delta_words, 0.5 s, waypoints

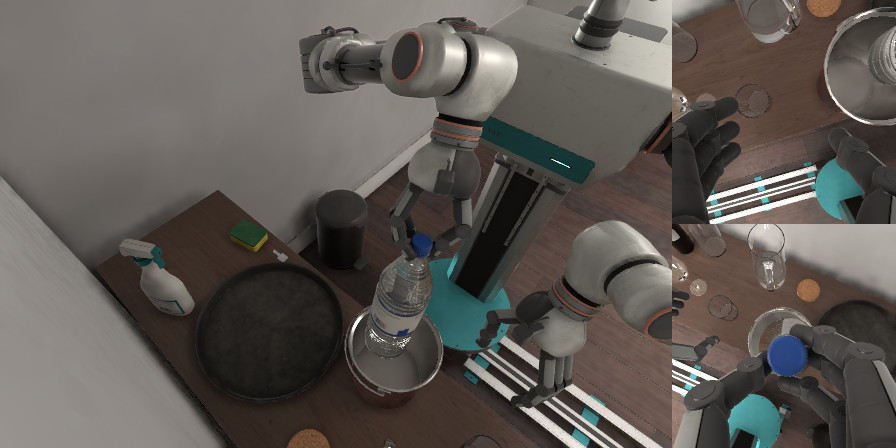R 124 434 316, -17 87 -46, -96 -5 27, 19, tips 0 -15 144, 23 14 146, 0 22 147, -23 0 140. L 268 596 202, -32 92 -25, -42 10 90, 79, tips 0 50 145, 23 -47 147, 0 -47 147, -23 -47 147. Camera 895, 0 77 63, 100 0 0

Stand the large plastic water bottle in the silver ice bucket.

R right 1 down 120 away 2 tipaway 0 close 15t500525487i500484492m500471487r500501500 L right 1 up 1 away 1 tipaway 0 open 1t500500500i500500500m500500500r500500500
